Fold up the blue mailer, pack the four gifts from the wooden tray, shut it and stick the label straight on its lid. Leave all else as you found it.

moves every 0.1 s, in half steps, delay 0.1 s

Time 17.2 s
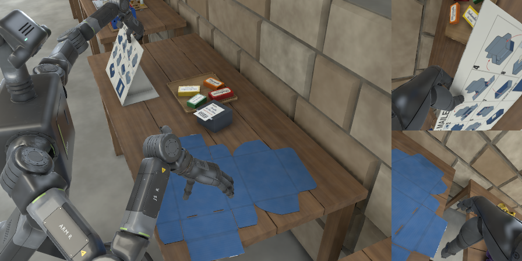C538 R496688420500600500598500521096t515488623i521606624m504606625r487607622l472604602e446674348 L408685674459584534409461486003t516464625i521446627m504447624r487449621l472448609e365648594

Lt500505500i500493500m500494500r500493500l500494500
Lt499510500i500487499m500488500r500490500l500486500
L500498498t499514501i500484500m500486501r500486500l500483500
Lt500509500i500489499m500488501l500487500
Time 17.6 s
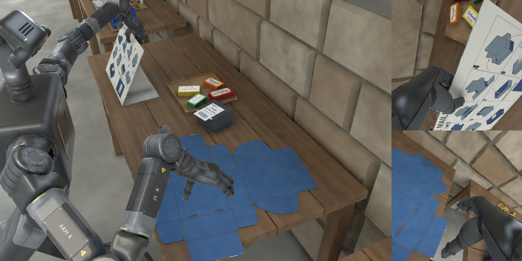C538 R496688420500600500598500521096t515488623i521606624m504606625r487607622l472604602e446674348 L408684674459585534409461486019t515471624i521436626m504438624r487440621l472437609e365648594

Lt500504500r500490501l500492500
Li500500499
hold
hold
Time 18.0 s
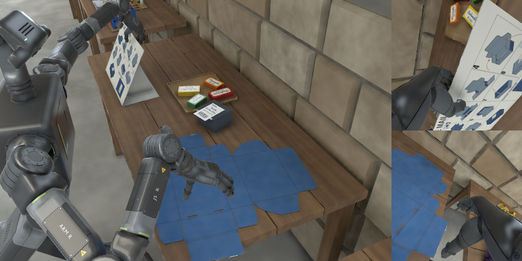C538 R496688420500600500598500521096t515488623i521606624m504606625r487607622l472604602e446674348 L408685674459585534409461486034t515478624i521428625m504429625r487428622l472427609e365648594

L501496496
L507486495e504492503
L515476492
L521468491
L524466489
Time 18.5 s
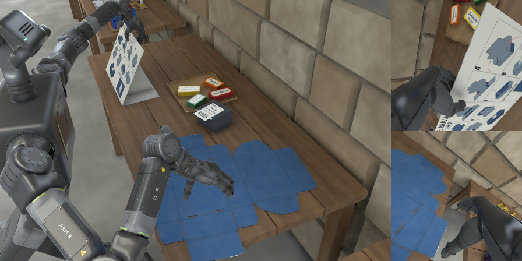C538 R496688420500600500598500521096t515488623i521606624m504606625r487607622l472604602e446674348 L409682673459585534409461486034t515478624i521428625m504429625r487428622l472426609e365646594

L530458488
L536450487
L536448487
L530456486
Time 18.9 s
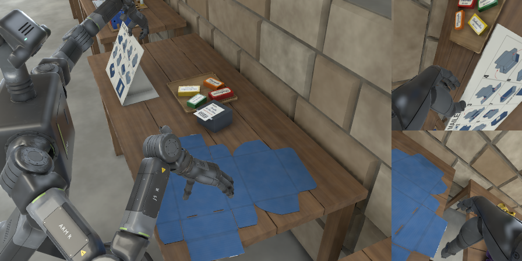C538 R496688420500600500598500521096t515488623i521606624m504606625r487607622l472604602e446674348 L415674671459585534409461486034t515478624i521428625m504429625r487428622l472426609e372645594

L517472490
hold
hold
hold
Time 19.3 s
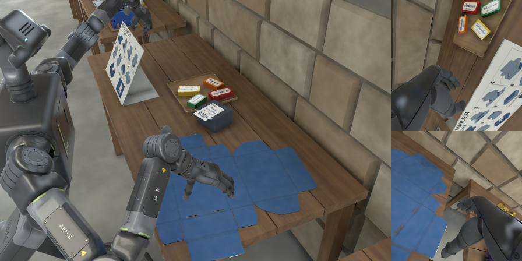C538 R496688420500600500598500521096t515488623i521606624m504606625r487607622l472604602e446674348 L419669669459585534409461486034t515478624i521428625m504429625r487428622l472426609e377643593

Lt500501500i500498500m500501500
Lt500508501i499490502m500509494r500505498l501501500
Lt500520501i497478501m501524477r501522485l503514496
Lt500529499i495472498m502524462r502532464l506531480
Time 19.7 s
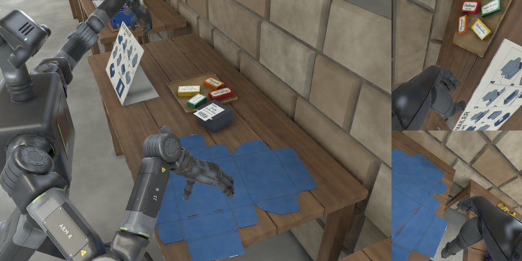C538 R496688420500600500598500521096t515488623i521606624m504606625r487607622l472604602e446674348 L419669669459585534409461486036t515480625i520425626m504432624r487429621l472427609e377643593

Lt500526497i496477496m501515463r503525455l506531462
Lm501505477r501509465l501518461
Lm501502490r500500481l502504472
Lm501501494r500498494l501499488
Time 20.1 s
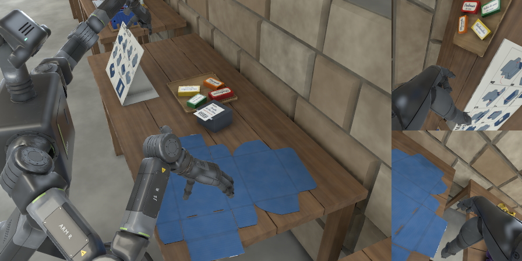C538 R496688420500600500598500521096t515488623i521606624m504606625r487607622l472604602e446674348 L419669669459585534409461486069t515510623i516395624m506456581r490461575l478462573e377643593

Lt500501500m500500495r500499496
Ll500500498
hold
hold
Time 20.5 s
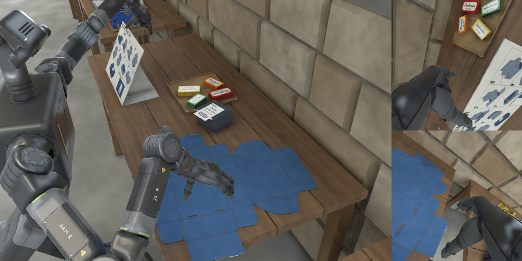C538 R496688420500600500598500521096t515488623i521606624m504606625r487607622l472604602e446674348 L419669669459585534409461486072t515513623i516394623m506457574r490460566l478461560e376643593

Rm500498500
Ri498500500m500481499r500489501l500498501
Ri496500500m500456485r500458494l502476507
Ri495500500m502445462r502437467l506446496
Rm502460457r503450448l507439468
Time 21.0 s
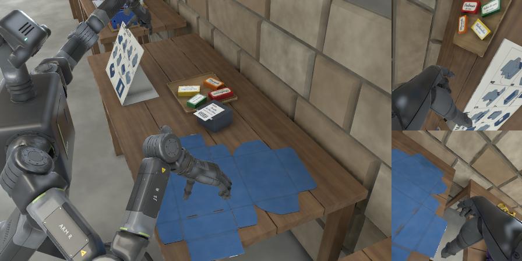C538 R496688420500600500598500521085t515488623i518605624m504572617r487576620l473588608e446674348 L419669669459585534409461486072t515512623i516394623m506457574r490460566l478461560e376643593

Ri498500500m502483469l505462455
Rl501489465
Rm500499494l500500486
Rm500500496r500501495l501500495
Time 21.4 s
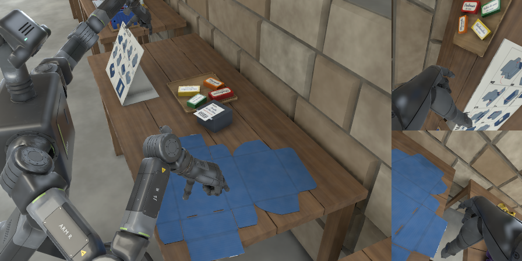C538 R496688420500600500598500521072t515488623i515605624m506544578r490539571l478538564e446674348 L419669669459585534409461486072t515512623i516394623m506457574r490460566l478461560e377643593

Rl501501497
Rl500501497
Rl500501499
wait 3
R499508510500488500500 L513502477498502498500t500489501i499513502
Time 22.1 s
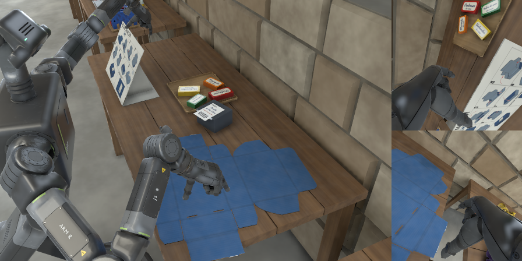C538 R496688420500600500598500521072t515488623i515606624m506544575r490540566l479539560e446674348 L419669669459585534409461486072t515512623i516394623m506457574r490460566l478461560e377643593

R499520524500474500500 L530508454497506496500t500484502i499518498
R499534542500456500500 L546516427493510495500t500485498i500517494
R497544554500444500500 L558520409491514493500t500488492i500513486
R498552564502434500500 L568524394489516492500t501488485i501508488
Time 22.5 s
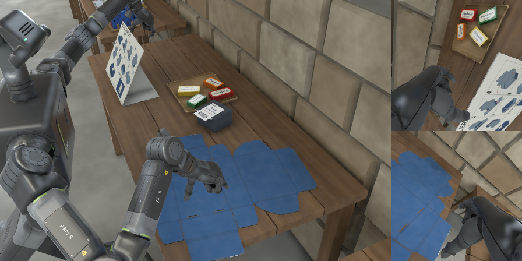C538 R496692425499600500593501537072t515488623i515606624m506544575r490540566l479539560e446676349 L425671661462586534407463491048t515498624i515413622m506457574r490460566l478461560e372646594

R499556568502430500500 L573526387489516491500t501490485
R499556572502428498500 L576528383489516491500t500496491i500502495
R499556572502428498500 L574528385487516490500t499498498i500502499e496502501
R497556572500428498500 L576528385487516490500t500495500i501506499m500500498r500500498l501499498
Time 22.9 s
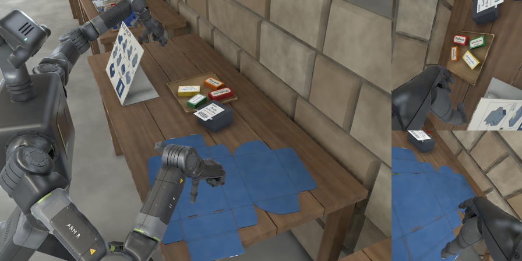C538 R496703439499600500565501576072t515488623i515606624m506544575r490540566l479539560e448681355 L439677639471590532405468504031t516485608i516421609m506457574r490460566l478461560e366648594

R499556572500426500500 L576526385487516490500t500498500i500501500m500499500r501500500l501500500
R499556572500426500500 L576526385489516491500t501495498i501504498m500500499r500500499l500500499
R499556570502428498500 L575526387489516491500t500502499i499497500m500500501r500500501l500500501
R496560564502434498500 L576528385489516489500i500497500
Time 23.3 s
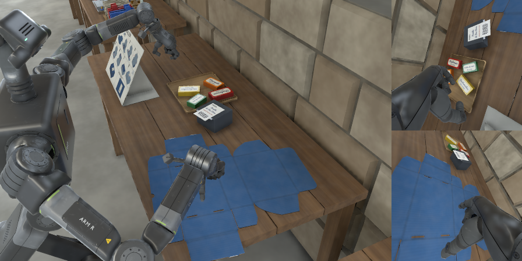C538 R496715454499600499518501598072t515488623i515606624m506544575r490540566l479539560e454686368 L455683616480594527405475517026t516481608i516425608m506456573r490460565l479461559e370650594

R497562552502444498500 L573528387487516490500m500500501
R498558530500466498500 L572526384487518490500
R499548510500486498500 L572528384489520491500e558520489
R498528498 L569536386489524491500e556522487
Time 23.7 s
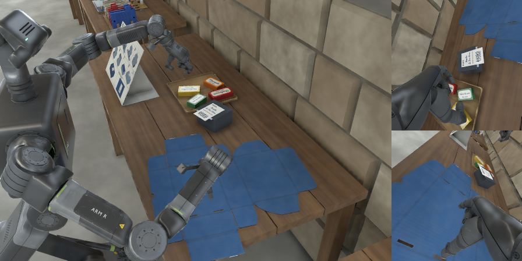C538 R495728466500600500480500598072t515488623i515606624m506544575r490540566l479539560e457690382 L471690592489597521406483530029t516484607i516422608m506456574r490460566l479461560e379654593

L569542392487530492500
L564554395485536494500
L564560399483542494500
L559570401483548494500
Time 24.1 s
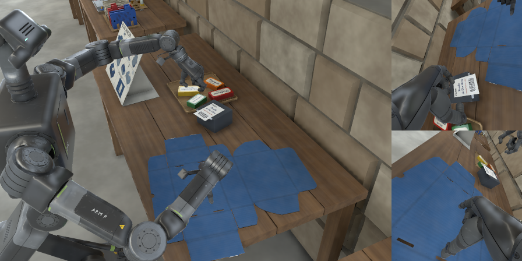C538 R495732466500600500479500598072t515488623i515606624m506544575r490540566l479539560e457691383 L486699569497599513414491550030t516484607i516422608m506456574r490460566l479461560e392660589

L559574403483554494500
L557576405483556494500
L557576405481556493500
L554578412482552496500
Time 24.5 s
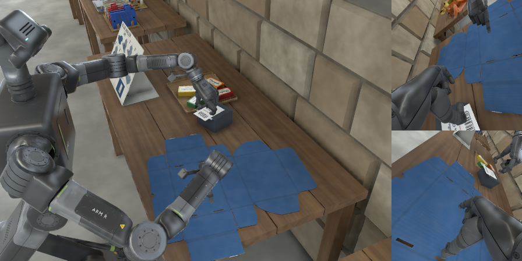C538 R495731466500600500479500598072t515488623i515606624m506544575r490540566l479539560e457691383 L498714549503600500438502578030t516484607i516422608m506456574r490460566l479461560e408671579

L544576427486544496500
R498498498 L526570453492528497500
L509556481
L498530498500502498500
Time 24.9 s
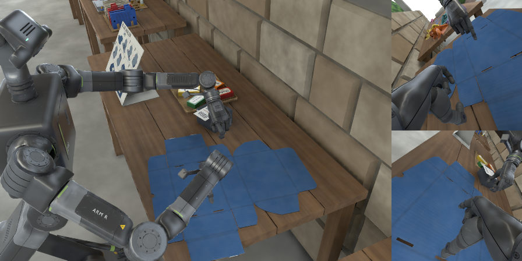C538 R496732466500600500479500598072t515488623i515606624m506544575r490540566l479539560e457691382 L508731533503599488465512593030t516484607i516422608m506456574r490460566l479461560e424679561

L496510501
hold
hold
hold
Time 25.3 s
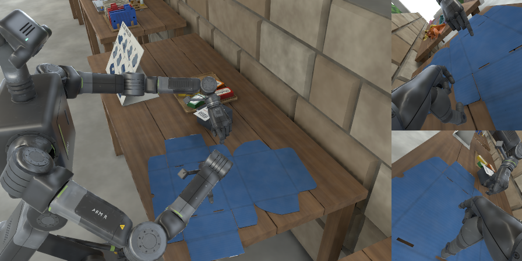C538 R495732466500600500479500598072t515488623i515606624m506544575r490540566l479539560e457691382 L508735533504599488466513593030t516484607i516422608m506456574r490460566l479461560e425680559

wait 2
R496496499 L498496502
hold
R498496498
hold
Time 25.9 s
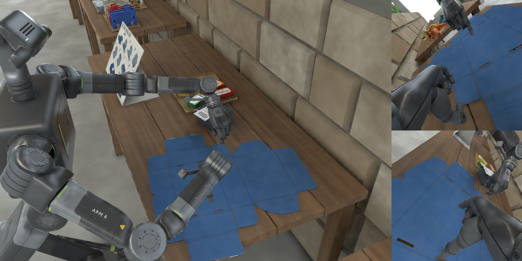C538 R495731466500600500479500598072t515488623i515606624m506544575r490540566l479539560e457691382 L508735534504599488466512593030t516484607i516422608m506456574r490460566l479461560e425680560

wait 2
R498514500 L498514498
R498530500 L497532496e503506490
R498540500 L497544494
R498538498 L499538496
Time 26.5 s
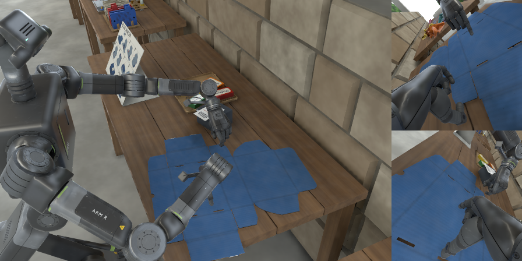C538 R495735466500600500479500598072t515488623i515606624m506544575r490540566l479539560e456692383 L507739533504599488466512593030t516484607i516422608m506456574r490460566l479461560e425681559

R498534498 L497524496
R498526498500500500500
R498520500
R498518500 L498498500
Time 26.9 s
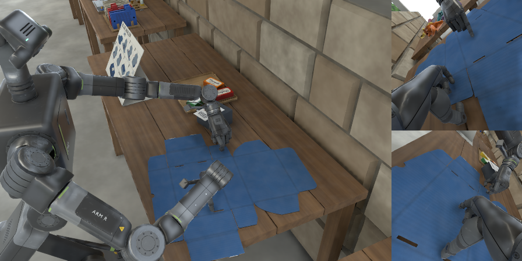C538 R495742466500600500479500598073t515487623i515606624m506544575r490540566l479539560e454695384 L507744533504599488466512593030t516484607i516422608m506456574r490460566l479461560e426683557

R498518498 L500506498
Rt500502501 L503512492
Rt500503501 L504508484
L505504480
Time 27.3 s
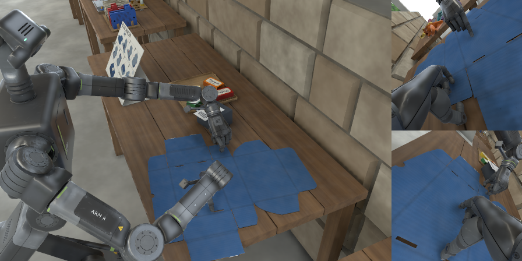C538 R495742466501600501479500598074t515486622i515605624m506544575r490540566l479539560e454695384 L507745532504599488466512593030t516484607i516422608m506456574r490460566l479461560e426683555

Rt500504501 L502500486492500497500
L499496492483500494500
L499488494477500491500
Rt500505502 L501480492479500493500t501498499
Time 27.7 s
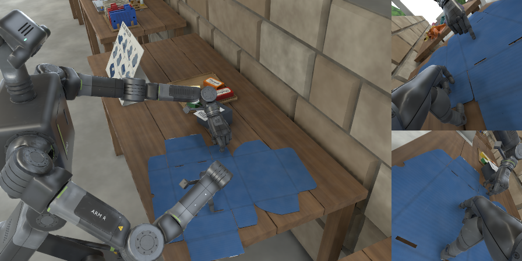C538 R496742466501600501479499598074t515486622i515605624m506544575r490540566l479539560e454695384 L508744531507598482466520592031t515485608i516422608m506456574r490460566l479461560e426684555

L502468488
Rt499506502i499501500 L502460484
Rt499507502 L503454476498500498500t502497498
L506454469t502496498
